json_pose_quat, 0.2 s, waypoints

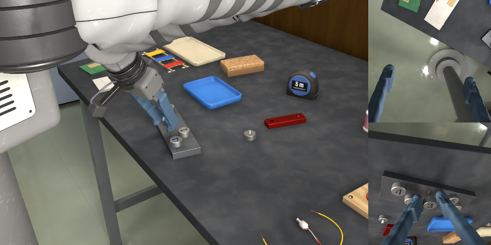R 402 -21 847, 49 1 -87, -1 100 1, 24. L 371 309 1114, 0 0 -100, 0 -100 0, 124. Camera -122 -567 1288, 63 59 -51, 66 -75 -6
{"right": {"position": [0.402, -0.021, 0.847], "rotation": [0.251, -0.003, 0.968, 0.006], "gripper": 0.024}, "left": {"position": [0.371, 0.309, 1.114], "rotation": [0.000, -1.000, 0.000, 0.000], "gripper": 0.124}}

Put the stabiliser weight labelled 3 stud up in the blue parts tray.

{"right": {"position": [0.426, -0.016, 0.863], "rotation": [0.209, 0.089, 0.972, 0.065], "gripper": 0.023}}
